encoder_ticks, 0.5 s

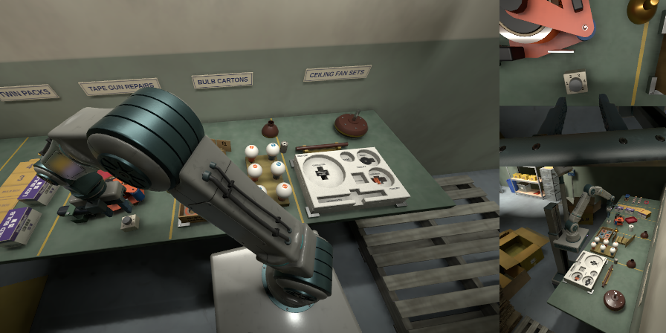R joints -60 34 -1 91 0 56 59, 338 475 117, 0 -1 -100, 0 -100 1, 45. Torso joints 513. Base. Camera -3 134 668, 60 -14 -79, -22 -98 0
1365,2432,2041,3084,2053,2681,2723,45,513,0,0,2048

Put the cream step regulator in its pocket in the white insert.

1359,2477,2043,3083,2054,2633,2730,45,513,0,0,2048
